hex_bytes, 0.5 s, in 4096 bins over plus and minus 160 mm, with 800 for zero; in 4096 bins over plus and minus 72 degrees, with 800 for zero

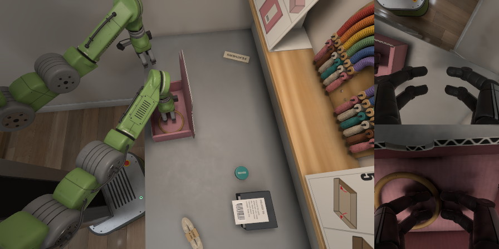R -102 796 357, 4 100 1, -16 0 99, 15, tips 18 -17 130, 18 14 130, -18 14 131, -18 -15 131. L -199 681 563, 0 100 0, -46 0 89, 30, tips 19 23 130, 18 -23 130, -18 -23 130, -18 23 131. Base. Camera 799, -2 94 35, 100 2 0

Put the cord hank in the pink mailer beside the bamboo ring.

7FA7EB7FE800800800CEF80080080080081681080080E800800800800800800800800800800C36800800800800800800800800800800800800800800800
